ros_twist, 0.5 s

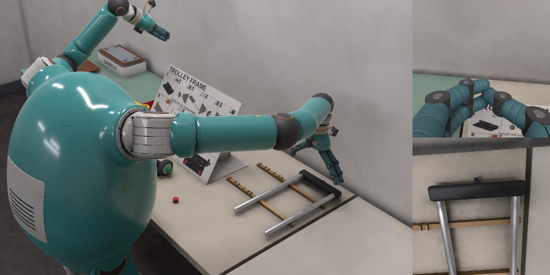R 591 -340 858, 1 -1 -100, -16 -99 1, 126, tips 0 -99 128, 12 98 131, -12 98 131. L 558 319 1152, 77 -9 -63, -11 -99 1, 0, tips 0 9 142, 12 2 144, -12 2 144. Base. Camera -651 -1060 1823, 61 60 -52, 69 -72 -1

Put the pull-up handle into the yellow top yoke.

right_twist: {linear: {x: 0.000, y: 0.015, z: -0.126}, angular: {x: 0.00, y: 0.00, z: 0.01}}
right_gripper: {position: 0.126}
right_thumb: {thumb_x: 0.000, thumb_y: 0.000, thumb_z: 0.000}
right_index: {index_x: 0.000, index_y: 0.000, index_z: 0.000}
right_middle: {middle_x: 0.000, middle_y: 0.000, middle_z: 0.000}
left_twist: {linear: {x: 0.000, y: 0.000, z: 0.000}, angular: {x: 0.00, y: 0.00, z: 0.00}}
left_gripper: {position: 0.000}
left_thumb: {thumb_x: 0.000, thumb_y: 0.022, thumb_z: 0.011}
left_index: {index_x: 0.000, index_y: -0.019, index_z: 0.008}
left_middle: {middle_x: 0.000, middle_y: -0.019, middle_z: 0.008}
cmd_vel: {linear: {x: 0.000, y: 0.000}, angular: {z: 0.000}}
